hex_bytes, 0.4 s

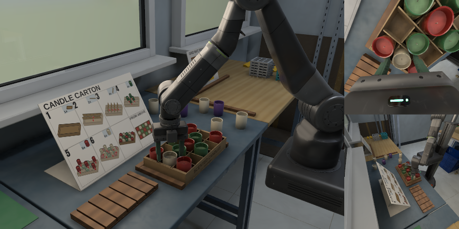R -4 557 881, 0 100 0, 98 0 18, 64. Base. Camera 625, 0 41 91, 100 -1 0

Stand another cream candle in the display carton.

8268046BA8008008006AC800800800
